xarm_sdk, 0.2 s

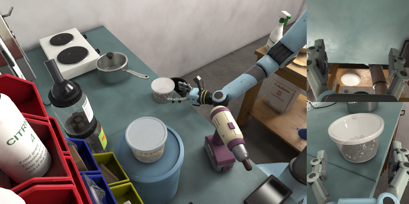R 463 -571 43, 47 -86 -21, -88 -46 -10, 104. L 614 242 169, 0 0 -100, 0 -100 0, 104. Camera 927 56 789, -34 -61 -72, -84 54 -6
right.set_servo_cartesian([463.5, -571.2, 43.1, -154.8, -76.8, -87.4])
right.set_gripper_position(847)
left.set_servo_cartesian([614.2, 241.5, 168.8, -180.0, 0.0, 0.0])
left.set_gripper_position(850)

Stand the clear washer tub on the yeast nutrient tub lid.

right.set_servo_cartesian([479.7, -598.8, 36.1, -155.0, -76.7, -87.7])
left.set_servo_cartesian([614.2, 241.6, 168.6, -180.0, 0.0, 0.0])
